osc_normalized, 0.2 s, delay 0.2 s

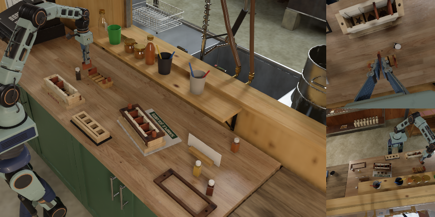R 576 193 1082, 1 0 -100, 2 100 0, 7. Base. Camera -349 -1344 2103, 57 55 -61, 72 -69 4

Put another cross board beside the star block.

[-0.302, -0.138, -0.006, -0.001, 0.012, 0.009, 1.00, 0.000, 0.000, 0.000]
